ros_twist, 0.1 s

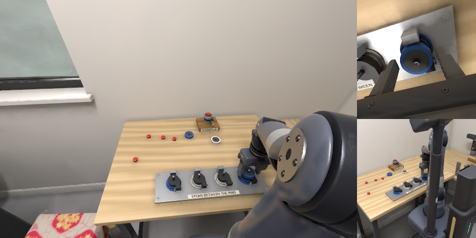R 329 -161 59, 0 0 -100, 1 -100 0, 64. Base. Camera 26 146 584, 78 -7 -62, -9 -100 0

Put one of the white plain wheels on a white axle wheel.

twist: {linear: {x: 0.015, y: -0.016, z: 0.093}, angular: {x: 0.00, y: 0.00, z: 0.00}}
gripper: {position: 0.064}
cmd_vel: {linear: {x: 0.000, y: 0.000}, angular: {z: 0.00}}
